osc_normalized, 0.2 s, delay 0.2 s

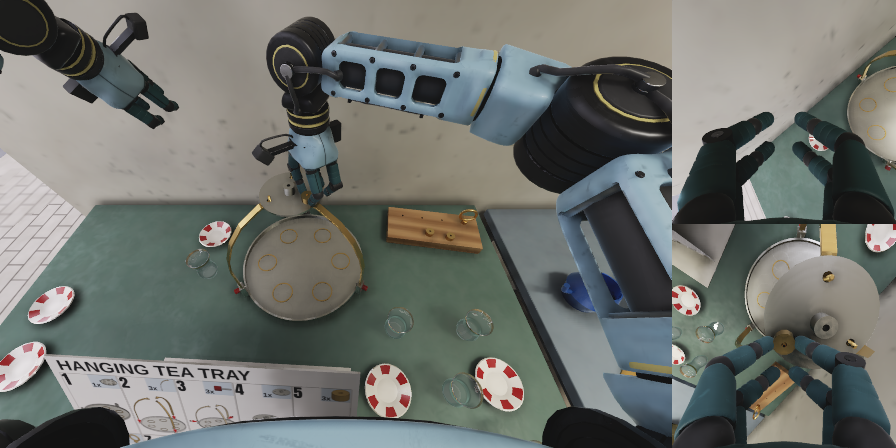R 469 40 301, 0 0 -100, 83 55 0, 18, tips 19 -17 131, 19 18 131, -19 13 129, -19 -12 129. L 579 327 409, 64 0 -77, -54 -71 -45, 21, tips 19 18 131, 19 -18 131, -19 -18 131, -19 18 131. Base. Head 0 52. Camera 129 2 635, 61 0 -79, 0 -100 0

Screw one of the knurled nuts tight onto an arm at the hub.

[-0.018, -0.010, -0.001, 0.000, 0.000, -0.253, 0.96, 0.000, -0.011, 0.012, 0.000, 0.027, 0.029, 0.000, 0.027, 0.026, 0.000, -0.027, 0.028, 0.000, 0.000, 0.000, 0.000, 0.000, 0.000, 0.63, 0.000, 0.000, 0.000, 0.000, 0.000, 0.000, 0.000, 0.000, 0.000, 0.000, 0.000, 0.000, 0.000, 0.000, 0.000, 0.000, 0.000]
